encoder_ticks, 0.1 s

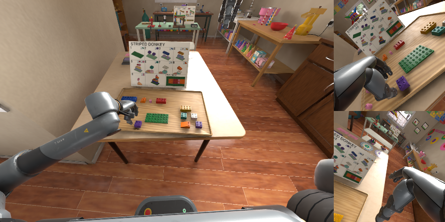R joints 109 65 -66 62 -102 95 -145, 644 -242 1152, 0 0 -100, 95 -30 0, 96, tips 17 -13 122, 29 106 123, 6 107 125, -18 107 121. L joints 23 61 -34 139 34 -80 55, 496 152 792, 3 -1 -100, -98 19 -3, 38, tips 17 -20 124, 26 -74 125, 6 -74 125, -13 -40 67. Torso joints 469. Base. Camera 130 -4 1224, 68 -3 -73, -5 -100 0
3286,2792,1301,2753,891,3125,402,96,17,-13,122,29,106,123,6,107,125,-18,107,121,2314,2742,1660,3630,2440,1133,2675,38,17,-20,124,26,-74,125,6,-74,125,-13,-40,67,469,0,0,2048

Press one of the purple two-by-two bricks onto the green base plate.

3286,2792,1301,2753,891,3125,402,96,17,-13,122,29,106,124,6,107,125,-18,107,121,2342,2716,1633,3637,2420,1092,2708,38,17,-20,124,26,-74,125,6,-74,125,-13,-40,66,469,0,0,2048
